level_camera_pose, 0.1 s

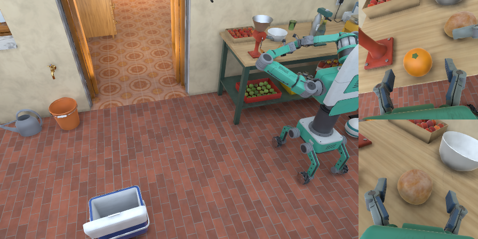R 976 1126 2206, -57 55 62, 74 0 68, 116. L 841 1117 2058, -17 64 75, 97 0 22, 104. Base. Camera 1969, -1 68 73, 100 1 0
R744782801443555562574500568116 L710779764483564575597500522104 B500500500

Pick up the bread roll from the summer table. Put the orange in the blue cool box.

R740785806443554562574500568116 L709783769483564575598500522104
